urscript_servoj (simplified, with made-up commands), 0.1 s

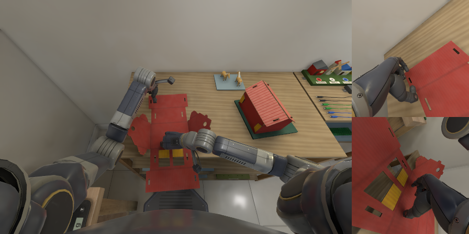R joints 55 39 -118 106 32 -41 -35, 353 23 863, 44 6 -90, -8 100 3, 52, tips 6 2 124, 11 93 126, 6 43 73, -10 41 64, -22 39 59. L joints 6 38 -29 73 5 -79 27, 594 109 920, -12 -1 -99, -99 -7 12, 28, tips 16 -17 107, 16 -76 107, 6 -43 74, -10 -40 66, -22 -39 60. Torso joints 663. Base. Head 0 58. Camera 98 -1 1510, 53 0 -85, 0 -100 0
right: servoj([0.9580, 0.6866, -2.0618, 1.8544, 0.5546, -0.7072, -0.6111])
right: rq_move(118)
right: set_thumb([0.006, 0.002, 0.124])
right: set_index([0.011, 0.093, 0.126])
right: set_middle([0.006, 0.043, 0.073])
right: set_ring([-0.010, 0.041, 0.064])
right: set_little([-0.022, 0.039, 0.059])
left: servoj([0.0999, 0.6659, -0.5146, 1.2704, 0.0806, -1.3866, 0.4699])
left: rq_move(180)
left: set_thumb([0.016, -0.017, 0.107])
left: set_index([0.016, -0.076, 0.107])
left: set_middle([0.006, -0.043, 0.074])
left: set_ring([-0.010, -0.040, 0.066])
left: set_little([-0.022, -0.039, 0.060])
set_torso([0.663])
set_base([0.000, 0.000, 0.0000])
set_head([0.0007, 1.0116])

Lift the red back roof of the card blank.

right: servoj([0.9343, 0.6869, -2.0539, 1.8021, 0.5783, -0.7028, -0.6245])
right: rq_move(109)
right: set_thumb([0.015, -0.001, 0.125])
right: set_index([0.015, 0.095, 0.126])
right: set_little([-0.021, 0.039, 0.059])
left: servoj([0.0959, 0.6761, -0.5125, 1.2572, 0.0844, -1.3849, 0.4697])
left: set_index([0.016, -0.076, 0.108])
left: set_little([-0.021, -0.039, 0.060])
set_torso([0.661])
set_base([0.000, 0.000, -0.0004])
set_head([0.0023, 1.0112])
